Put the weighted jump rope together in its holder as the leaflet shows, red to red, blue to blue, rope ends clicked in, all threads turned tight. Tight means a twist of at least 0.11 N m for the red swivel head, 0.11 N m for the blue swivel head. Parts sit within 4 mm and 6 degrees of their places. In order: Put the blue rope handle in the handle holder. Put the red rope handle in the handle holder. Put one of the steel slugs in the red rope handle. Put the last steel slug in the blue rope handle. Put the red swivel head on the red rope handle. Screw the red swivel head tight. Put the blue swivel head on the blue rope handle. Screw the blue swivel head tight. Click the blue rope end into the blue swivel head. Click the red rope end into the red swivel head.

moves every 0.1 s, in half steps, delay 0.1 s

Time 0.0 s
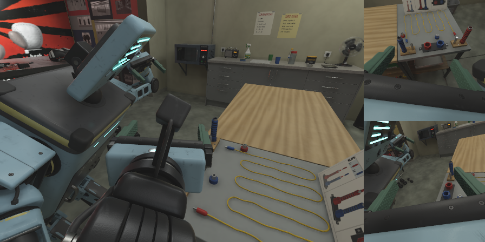C527 R497540322504507600600504496110e461606264 L472545446570550449433522429110e451574524

hold
R500494500e492490492 L500492502
R498478500e485470483 L498478502e465480512
R496462500e479450479 L498464502e447464515
R496452502500500498500e481442481 L496454500500500498500e461454510
R500452500e485440483 L500452498e476452505
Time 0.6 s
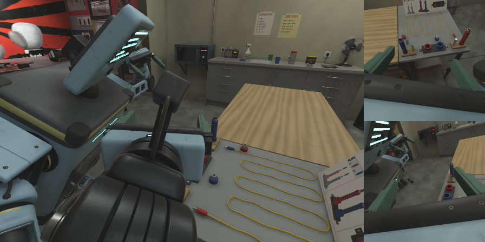C527 R496533322504507600600503496110e459600261 L472539447571550449433523429110e445570526

R504458498e487448487 L502458498500500500500e484456503
R502470500500500502500e484458491 L502470500e500468498
R502488500e484476491 L502486500e508486496
Le508498496
L502500500500500502500
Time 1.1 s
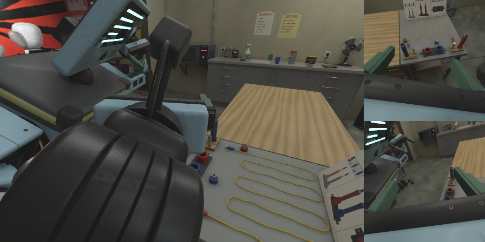C527 R497526322504507600600504496110e454587258 L472531446571549449433523429110e442560526

hold
hold
hold
B500502499
B499506496
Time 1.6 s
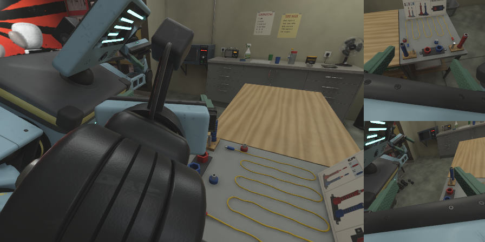C527 R497526322504507600600504496110e454587258 L472531447570550449433522429110e442560526

B498510492
B497515488
B497519486
B497523483
B496526480
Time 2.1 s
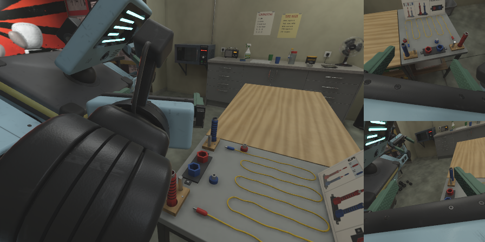C527 R494526325508507599600504492110e450587262 L474530451568550447430523432110e446560531

B496529478
B495532476
B495535475
B495536473
B495537472
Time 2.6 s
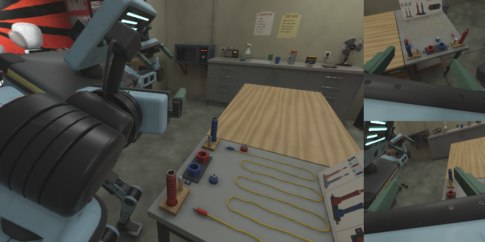C527 R488526334516507598599504483110e439587275 L479530461563550441425522438110e458560543

B494538471
B494538472
B495537472
B495537472
B495535473
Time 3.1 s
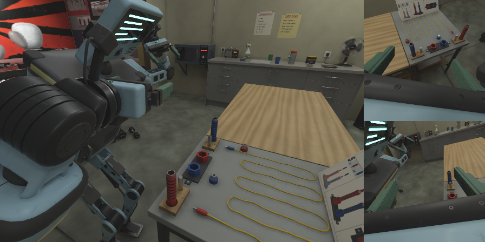C527 R482525345527507596596504473110e427587291 L487530472557550434418522447110e475560556

B495533475
B495530478
L500500498 B496527480
B497524482
B497521484
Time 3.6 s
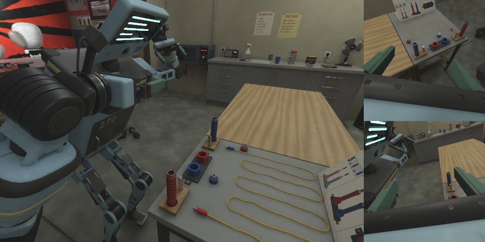C527 R478525355535507593593504464110e418587306 L494531481551550430414522454110e490560565

B497516488
B498512491
B499508494
hold
hold
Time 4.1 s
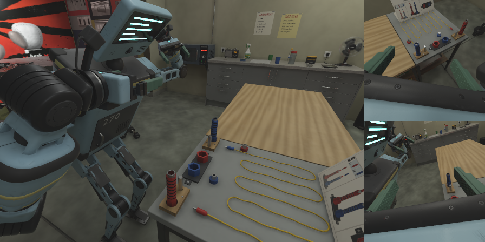C527 R477526359539507592592504461110e414587314 L498531484548550428412522457110e498560569

hold
hold
hold
hold
hold
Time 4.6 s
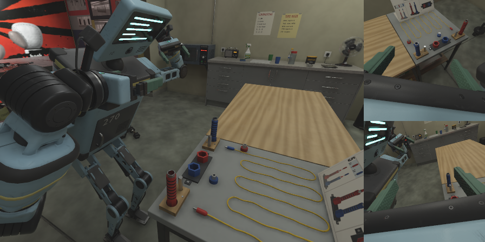C527 R477526358539507592592504461110e414587314 L498531484548550428412522457110e498560569

hold
R506512498497508505460 L529508499501498502460
R512524498494518508460 L561520500501496504460
R517536495493524511460 L586532492502494506460
R521542493492528515466 L595542483500490506472
R521544493492532515500 L593554469500486508500
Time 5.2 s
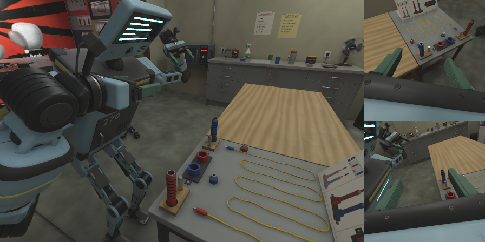C527 R479530358548513587587507451081e409588312 L509534483548551429413520455076e504567564

R521544493492532515500 L582562455503484510500
R518546492490530516500 L568566443504482511500
R518546492490530516500 L557570434504482511500e519498481
R518544492492532515500 L545570429502482512500e542512453
R518544492492530515500 L537570424502482512500e553524435
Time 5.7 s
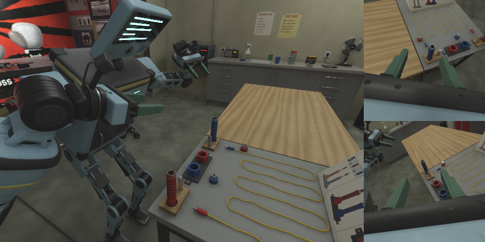C527 R485542356568528568567513427062e397585310 L529550471552558437418513444062e508573560

R518544490490530516500 L534570422502482512500e553530421
R518544490490532516500 L534572422502482512500e547538414
R517544493490532516500 L534574422502482512500
R516544491490530516500 L533572425504482511500
R516544491492530515500 L526566437503484510500
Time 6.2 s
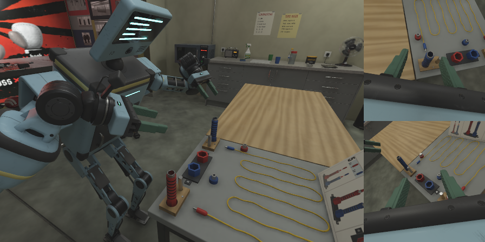C527 R490555354579543543541515410062e391580308 L540570451554565447427504431062e520582539

R514544491492532515500 L521560452500488508500
R514544491490532516500 L512550471499492504500
R514544491490530516500 L505536488501496502500
R514544491490530516500 L501520496
R513544490490532516500
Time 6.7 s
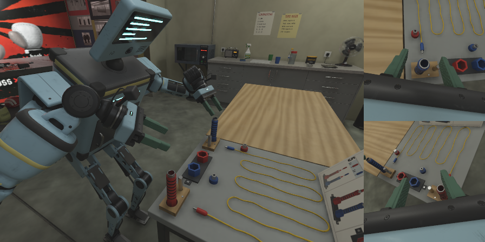C527 R494567351581557515511511401062e396579308 L545584440554570453434500425062e522590528

R512542490490532516500
R510540493492530513500
R508540493493524513500
R506542494495520510500
R505538496495512506500 L500500500
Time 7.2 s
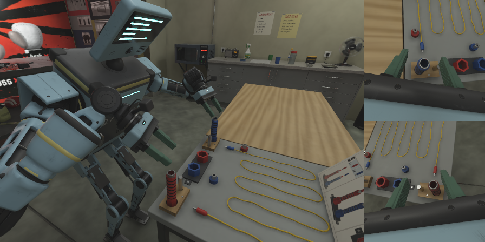C527 R497578348573568489483502401062e408581310 L545585440554570453434500424062e522590528

R502532499
R500520500501502502500
hold
hold
hold
